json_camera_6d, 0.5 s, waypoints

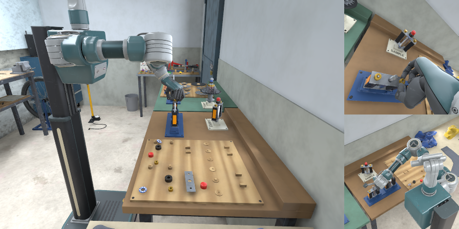R 16 -67 1041, -1 93 38, 94 14 -32, 4, tips 17 33 106, 18 60 108, 7 44 65, -9 40 58, -22 40 53. Base. Camera 440, 1 -92 -38
{"arm": {"position": [0.016, -0.067, 1.041], "rotation": [0.349, -0.352, 0.869, 0.937, 0.140, -0.320], "gripper": 0.004, "thumb": [0.017, 0.033, 0.106], "index": [0.018, 0.060, 0.108], "middle": [0.007, 0.044, 0.065], "ring": [-0.009, 0.040, 0.058], "little": [-0.022, 0.040, 0.053]}, "base": [0.000, 0.000, 0.000]}

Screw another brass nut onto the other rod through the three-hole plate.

{"arm": {"position": [0.018, -0.066, 1.040], "rotation": [-0.671, -0.285, 0.685, 0.742, -0.251, 0.622], "gripper": 0.006, "thumb": [0.017, 0.032, 0.106], "index": [0.018, 0.062, 0.107], "middle": [0.007, 0.043, 0.069], "ring": [-0.010, 0.040, 0.060], "little": [-0.022, 0.040, 0.055]}, "base": [0.000, 0.000, 0.000]}
